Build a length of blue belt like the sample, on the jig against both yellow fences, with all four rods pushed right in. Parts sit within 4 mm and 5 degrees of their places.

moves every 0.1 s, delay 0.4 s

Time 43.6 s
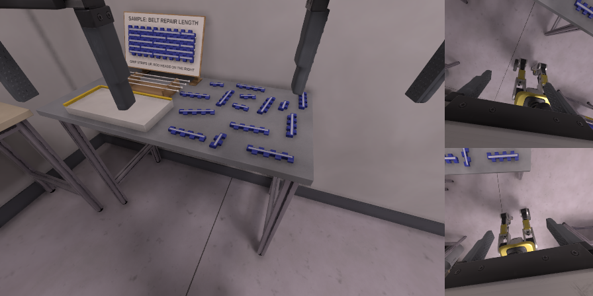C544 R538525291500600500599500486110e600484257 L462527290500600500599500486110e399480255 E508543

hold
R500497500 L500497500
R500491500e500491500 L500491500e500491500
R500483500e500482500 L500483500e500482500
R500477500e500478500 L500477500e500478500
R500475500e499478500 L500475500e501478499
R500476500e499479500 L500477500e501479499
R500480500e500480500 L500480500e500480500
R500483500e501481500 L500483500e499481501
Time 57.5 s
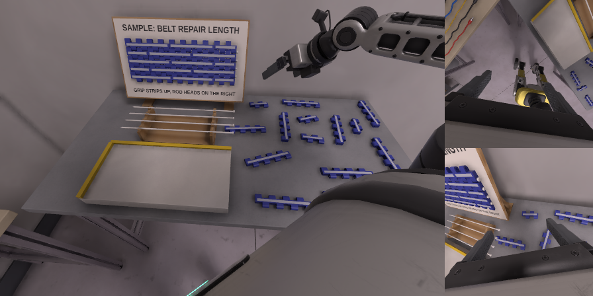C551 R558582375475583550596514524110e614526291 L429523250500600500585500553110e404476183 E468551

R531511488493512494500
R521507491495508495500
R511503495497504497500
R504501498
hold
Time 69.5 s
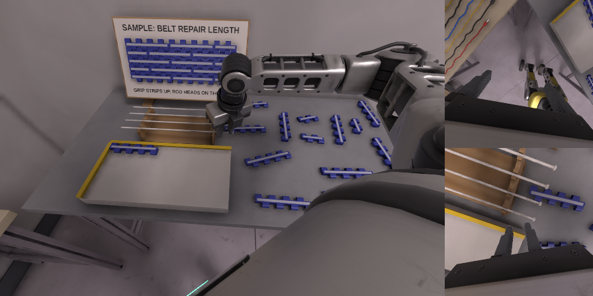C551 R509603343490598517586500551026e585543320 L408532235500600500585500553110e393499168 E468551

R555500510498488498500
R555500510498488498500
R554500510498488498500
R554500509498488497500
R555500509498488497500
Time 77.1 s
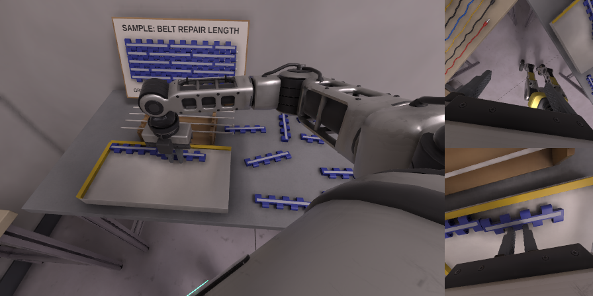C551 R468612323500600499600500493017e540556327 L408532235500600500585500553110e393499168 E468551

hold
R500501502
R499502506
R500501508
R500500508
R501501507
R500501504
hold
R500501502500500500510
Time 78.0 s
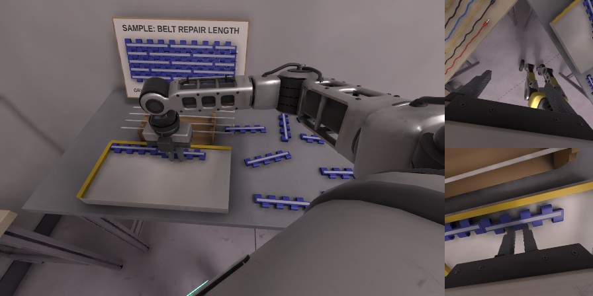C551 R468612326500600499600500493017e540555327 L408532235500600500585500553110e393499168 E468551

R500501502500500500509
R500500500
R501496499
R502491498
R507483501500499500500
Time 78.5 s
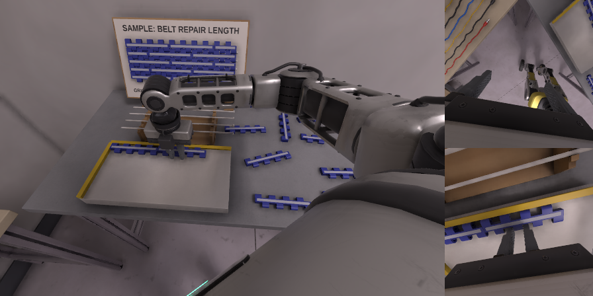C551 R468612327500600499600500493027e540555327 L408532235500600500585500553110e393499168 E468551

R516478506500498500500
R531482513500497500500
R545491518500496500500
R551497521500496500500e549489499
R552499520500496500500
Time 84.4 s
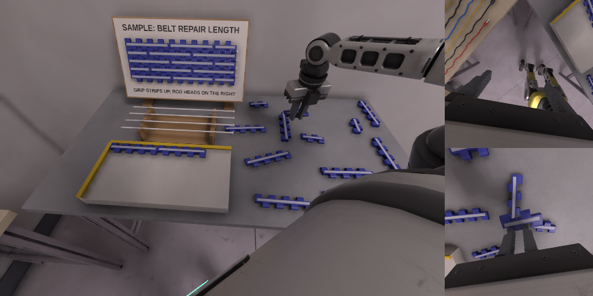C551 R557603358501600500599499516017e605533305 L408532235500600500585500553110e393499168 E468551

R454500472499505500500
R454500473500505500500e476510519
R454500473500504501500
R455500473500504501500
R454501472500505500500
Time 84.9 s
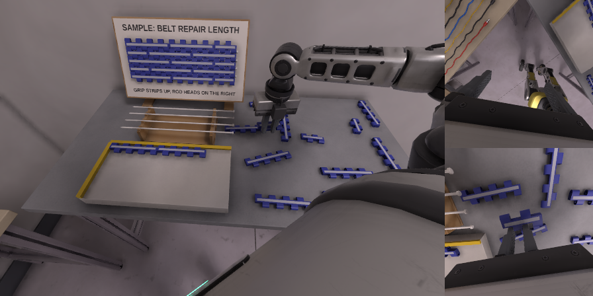C551 R532604342501600500600499506017e597539313 L408532235500600500585500553110e393499168 E468551

R454501473500505500500
R457505474499505500500
R462511477500504500500
R477517486500502501500
R492518495500501501500
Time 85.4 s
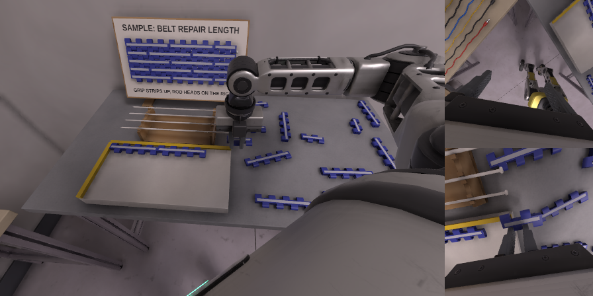C551 R507604327500600500600500497017e579547323 L408532235500600500585500553110e393499168 E468551

R500512499
R501504500
hold
hold
R499501504
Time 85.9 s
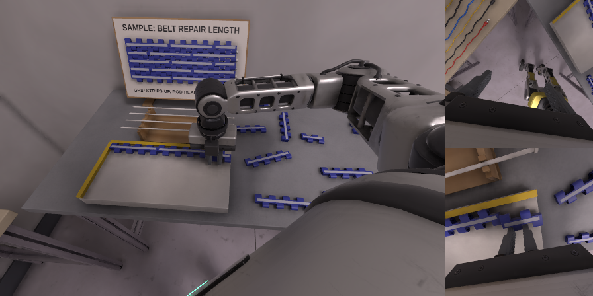C551 R496611321500600500600500493017e568553325 L408532235500600500585500553110e393499168 E468551

R498503507500499499500
R499502509
R500501509
R500500506
R500500504
hold
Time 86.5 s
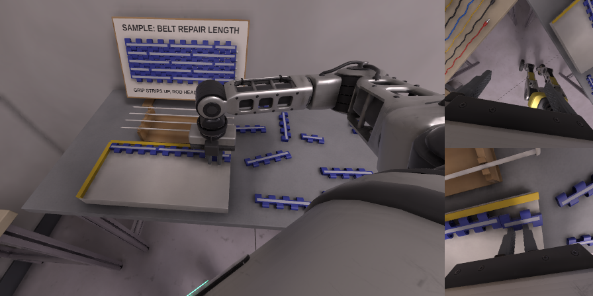C551 R496612323501600500600499494017e568553325 L408532235500600500585500553110e393499168 E468551

R500500502501500500510
R500500502501500500509
hold
hold
hold
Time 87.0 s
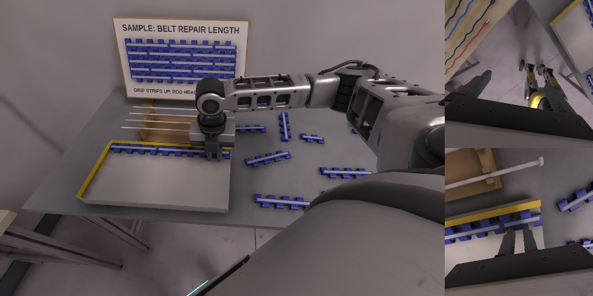C551 R496612325501600500600499494018e568553325 L408532235500600500585500553110e393499168 E468551

R500496499
R501491499e501493502
R504483505500499500500
R510478513501499500500
R520482527502498500500
R528491539502497500500
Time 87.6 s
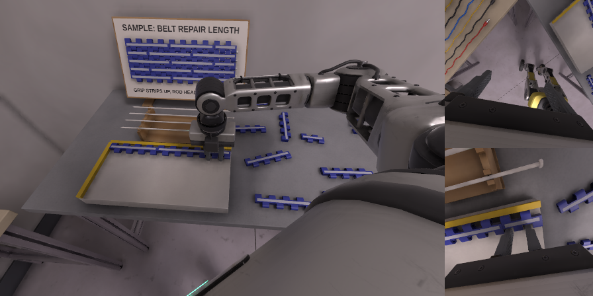C551 R496611325501600500600499494026e568552325 L408532235500600500585500553110e393499168 E468551

R532496545503497500500
R533499546503497500500
R532500546503497500500
R532500545503497500500
R532500545503497500500
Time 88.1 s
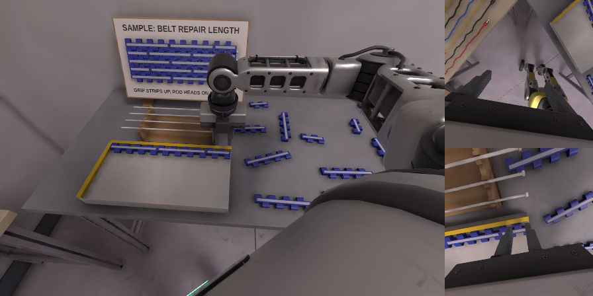C551 R506603339500600503600500498026e578546324 L408532235500600500585500553110e393499168 E468551

R533500546504497500500e508493497
R532500546504497500500e504493499
R532500545503498500500
R531501545503498500500
R531504544504497500500
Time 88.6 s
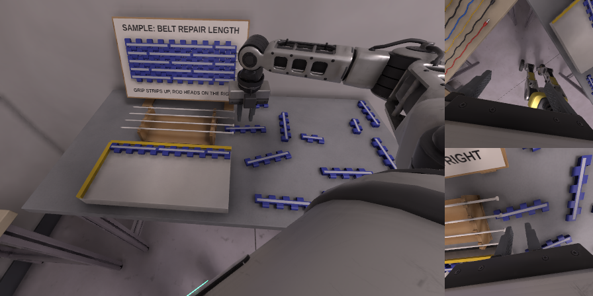C551 R524603364500600508600500503026e585542321 L408532235500600500585500553110e393499168 E468551

R529513541504497500500
R524522535503497500500
R515525522502498500500
R506522509502498500500
R501514502
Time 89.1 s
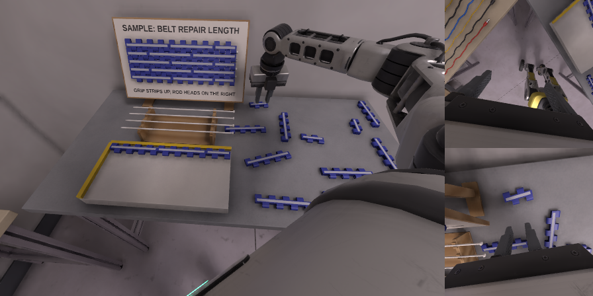C551 R541605388499599514600500508026e582543322 L408532235500600500585500553110e393499168 E468551

hold
hold
hold
R499506500
R499512499
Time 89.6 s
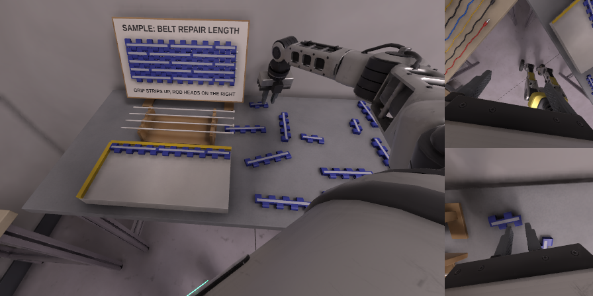C551 R547615397498599517599500512026e579547323 L408532235500600500585500553110e393499168 E468551

R499513499
R500511500
R500507500
R500504500500501500500
hold
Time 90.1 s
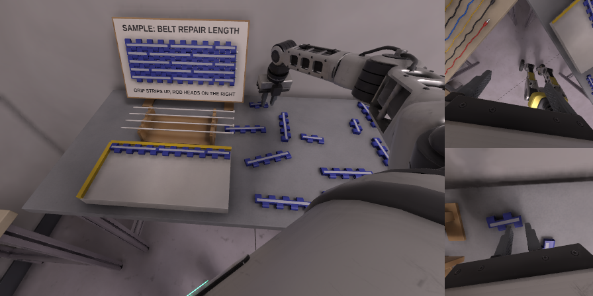C551 R547618396498599517599500512026e578548323 L408532235500600500585500553110e393499168 E468551

hold
R500500500500500500474
hold
hold
hold
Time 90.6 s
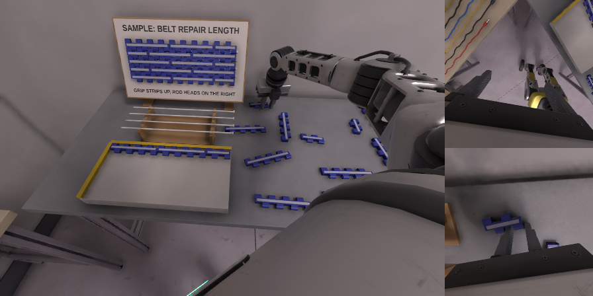C551 R547621396498598517599500511026e577549323 L408532235500600500585500553110e393499168 E468551

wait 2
R504490496
R511482491
R525486481
R533492473
R526480477
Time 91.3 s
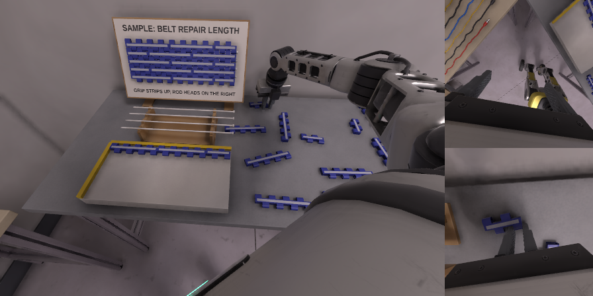C551 R547619396498599517599500511017e578548322 L408532235500600500585500553110e393499168 E468551

R510464484
R488463486500501500500e511484494
R471472484500502500500
R460485480499502500500
R455495477499502500500
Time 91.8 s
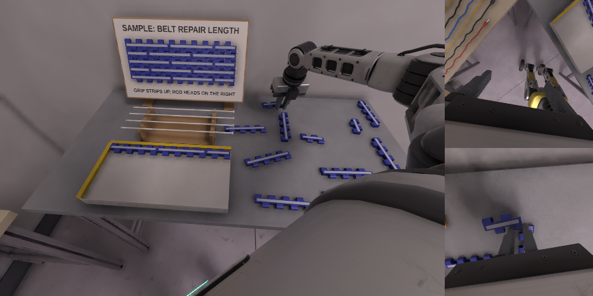C551 R559608385498598518599500511017e595541314 L408532235500600500585500553110e393499168 E468551

R452499477500502500500
R452500477500502500500
R452500476
R453500476500501500500e476506514
R453500476500502501500e474505514
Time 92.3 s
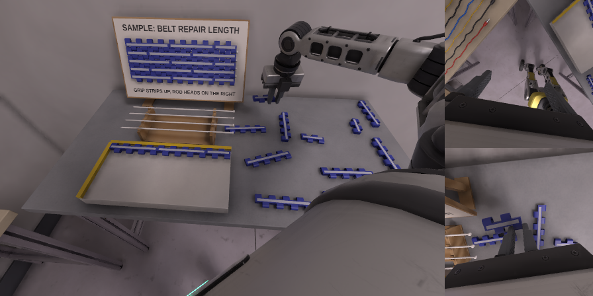C551 R541600375499598518600500507017e592540316 L408532235500600500585500553110e393499168 E468551

R452500476
R452501476499501500500
R453501476499502500500
R453500476500502500500
R453500476
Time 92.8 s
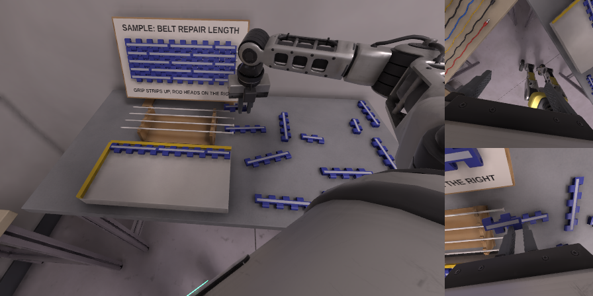C551 R515600362499598518600500504017e579544323 L408532235500600500585500553110e393499168 E468551

R453500476500501500500e458504507
R453500476500502500500
R453500477500502501500
R453501476500502501500
R453500476
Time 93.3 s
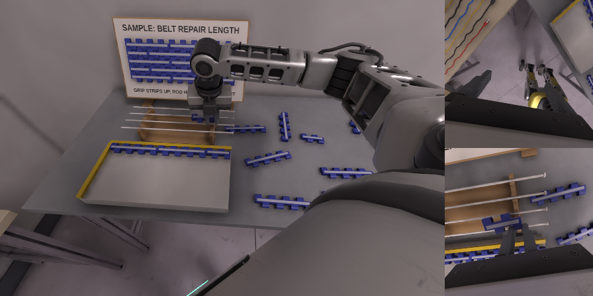C551 R486600347500599517600499501017e557548329 L408532235500600500585500553110e393499168 E468551

R453499476500501500500
R452499476500502500500e451498489
R452500476e452495486
R453501476500501501500
R454503477500502501500
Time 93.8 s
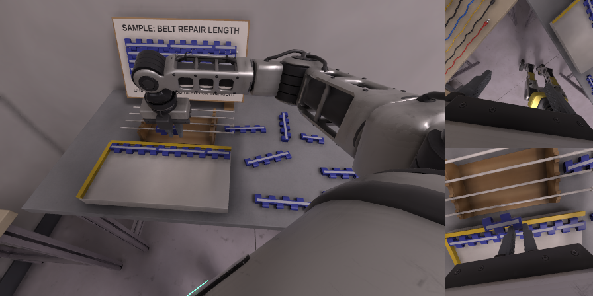C551 R463600335501599517600500498017e532551327 L408532235500600500585500553110e393499168 E468551

R459513479
R467522483501501501500
R482525491
R494522498
R500514501
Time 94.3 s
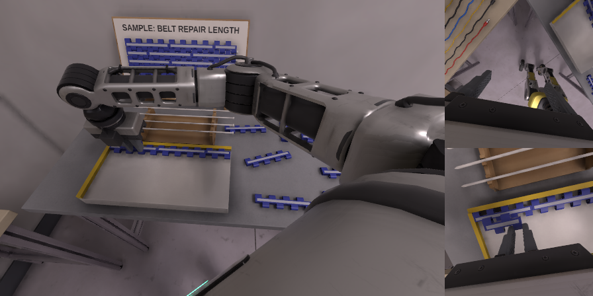C551 R435602321502599517600499494017e506550316 L408532235500600500585500553110e393499168 E468551

R501504500500500500500
R501500500
hold
hold
hold
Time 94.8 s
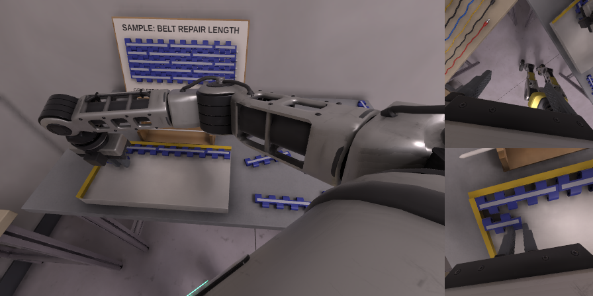C551 R430611319501598517600500494017e502553310 L408532235500600500585500553110e393499168 E468551

R499501502500501500500
R498502503
R498502505
R499501506
R500500508
R500500508
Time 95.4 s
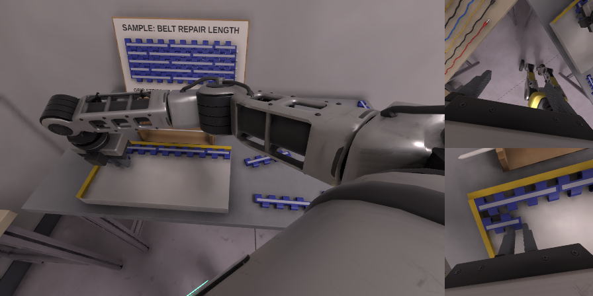C551 R430612320501598517600500492017e501553310 L408532235500600500585500553110e393499168 E468551

R500500506
R500500503500500500510
R499501503500500500509
hold
hold
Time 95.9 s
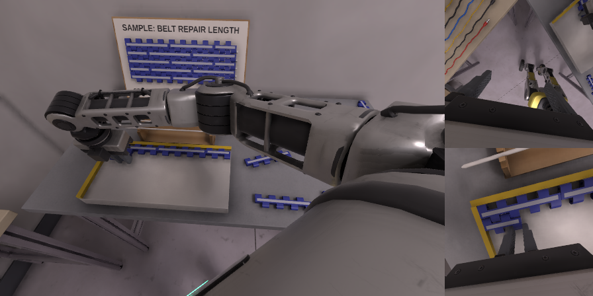C551 R430612323501599517600500493017e501553310 L408532235500600500585500553110e393499168 E468551

R501499500
R501496499
R501491499
R506484500500497500500
R515480504500493500500e518491518
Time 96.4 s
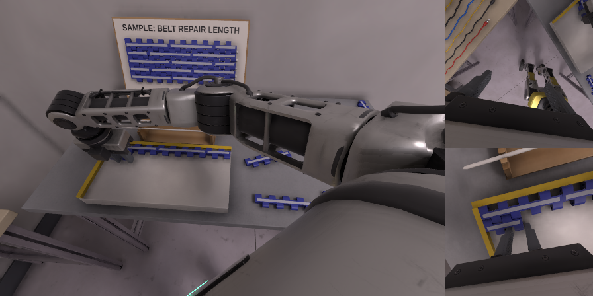C551 R430612324501599517600500493026e501553310 L408532235500600500585500553110e393499168 E468551

R531484510499489500500
R544491514498486500500
R549496515497485500500
R550499515497485499500
R551501515498484499500e553498516
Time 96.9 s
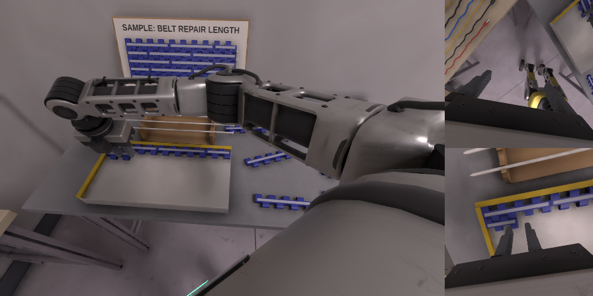C551 R440603326499599517600500505026e510550318 L408532235500600500585500553110e393499168 E468551

R551501516498484499500
R551500516498485499500
R550501516498485499500
R550501516498485498500
R550500516498485498500
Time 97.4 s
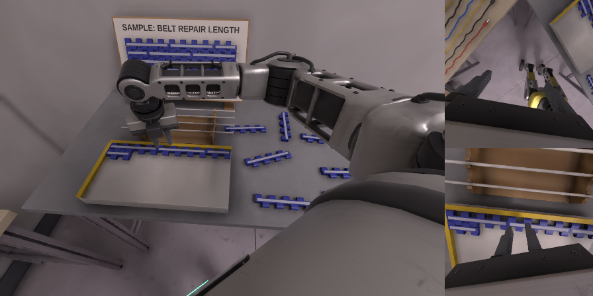C551 R467603335495599512594500534026e539550328 L408532235500600500585500553110e393499168 E468551

R550500516498484499500
R550500515498484499500e544487491
R550500515498485498500
R550500516499485498500
R551500516499484498500
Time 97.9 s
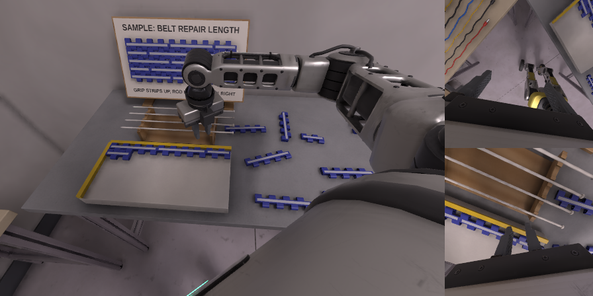C551 R492603343494600508582500558026e567547327 L408532235500600500585500553110e393499168 E468551

R551500516499484499500
R550500517499485499500
R550500516499485498500
R551500516499484498500
R551500516499484498500
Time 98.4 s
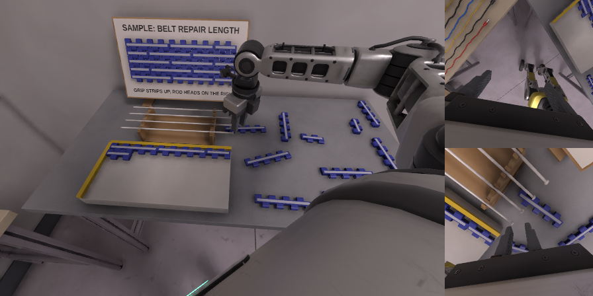C551 R520603352495600504561500579026e588541319 L408532235500600500585500553110e393499168 E468551

R550502516499484498500
R549506516500484498500
R545515514500485498500
R538523512500486498500
R523524507500489498500
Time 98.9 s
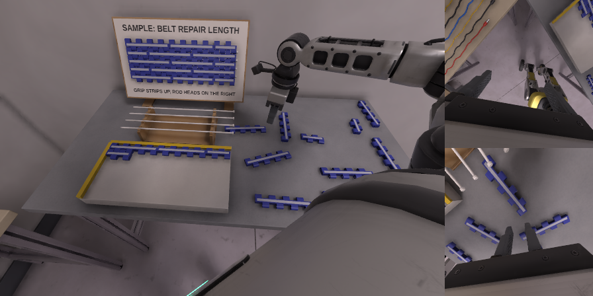C551 R548603361497600501536500593026e600536310 L408532235500600500585500553110e393499168 E468551

R510521503500492498500
R502512501
R500504500500499500500
hold
hold
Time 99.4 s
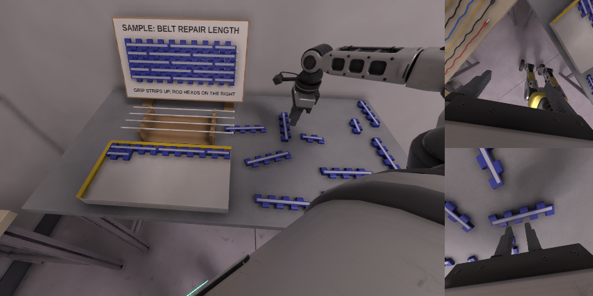C551 R564614366500600500514500599026e602537308 L408532235500600500585500553110e393499168 E468551

R500506500
R500512499
R500513499
R500511500
R499507500
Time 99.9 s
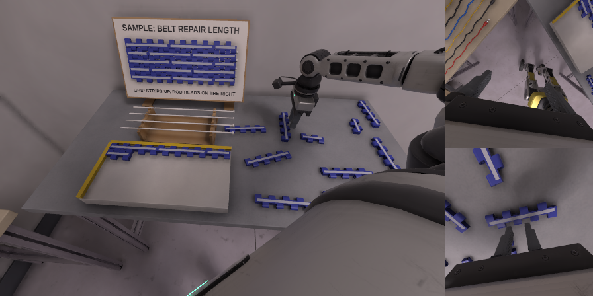C551 R564617366500600500513500599026e602537309 L408532235500600500585500553110e393499168 E468551

R500504500
R500502500
hold
R500500500500500500474
hold
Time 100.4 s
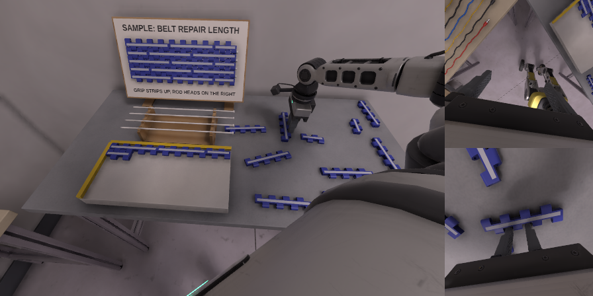C551 R564621366500600500513500599026e601539309 L408532235500600500585500553110e393499168 E468551

hold
hold
hold
hold
hold
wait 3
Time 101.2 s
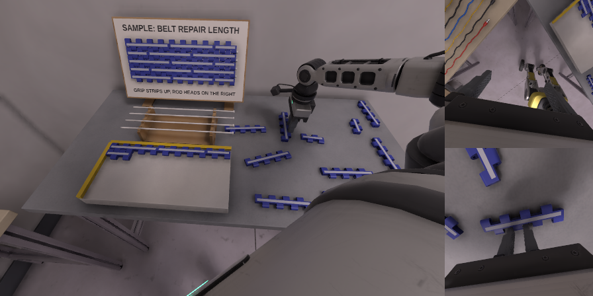C551 R564621366500600500513500599017e600539309 L408532235500600500585500553110e393499168 E468551

R499486499500502500500
R496472498500505500500
R485465494500510500500
R471466488500515500500
R460476484500517500500e495496506
R454487481500517500500
R451494480500518500500
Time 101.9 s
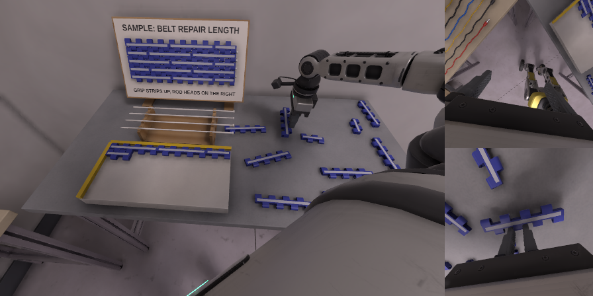C551 R559609364500600500524500597017e602537308 L408532235500600500585500553110e393499168 E468551

R450498479499518500500
R450500480499518501500
R451500480500518501500
R451500479500518500500
R451500479500518500500e467510518
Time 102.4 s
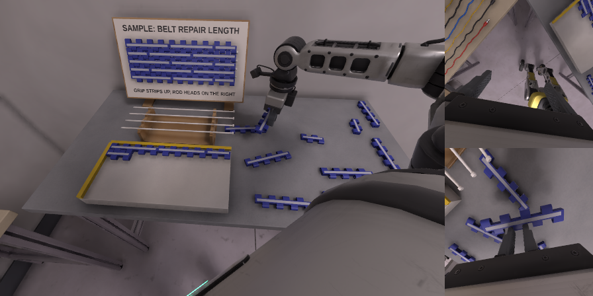C551 R534604353501600500554500584017e595538314 L408532235500600500585500553110e393499168 E468551

R450500480500517500500e465509517
R450500480500517500500e461509516
R451500480500518501500
R451500480500518501500
R451500480500518500500
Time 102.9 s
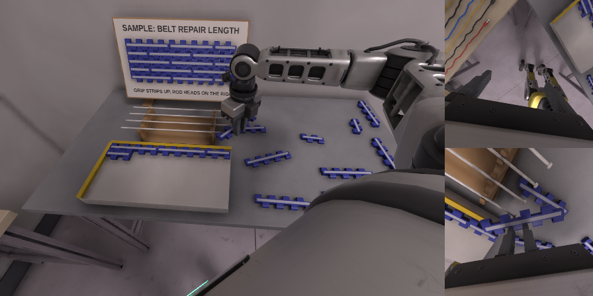C551 R507604342501600500579500562017e579544324 L408532235500600500585500553110e393499168 E468551

R451500479500518500500
R451500479500518501500
R450500480500517501500
R451500480500517500500e450503495
R451501480501518500500e451501492
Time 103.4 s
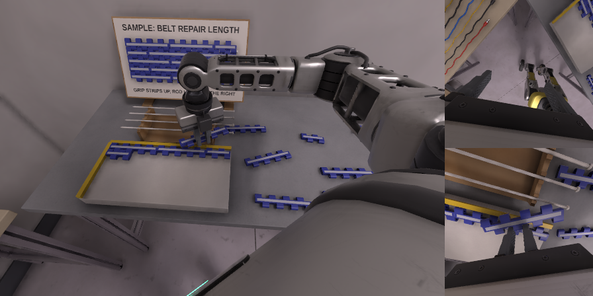C551 R483604331501600500594499535017e554550329 L408532235500600500585500553110e393499168 E468551

R453505481501517501500e454502489
R459510482500515501500
R475516490500510501500
R492519496
R500513500
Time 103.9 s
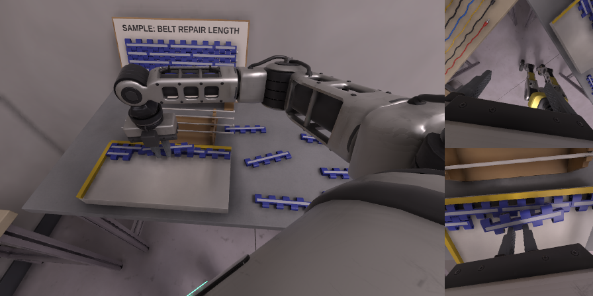C551 R456605320500600500600500502017e527552325 L408532235500600500585500553110e393499168 E468551

hold
hold
hold
R499501501499501500500
R499501503
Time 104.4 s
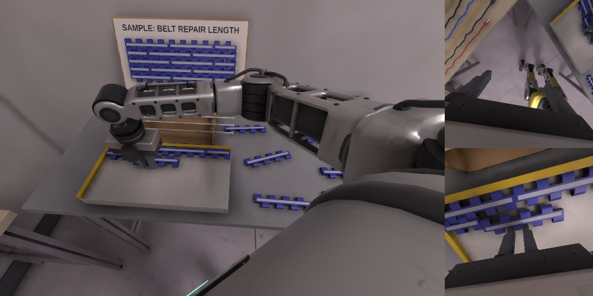C551 R449612318500600500600500493017e521556322 L408532235500600500585500553110e393499168 E468551

R499501504
R500500506
R500500508
R500500509
R500500507
R500500503500500500510
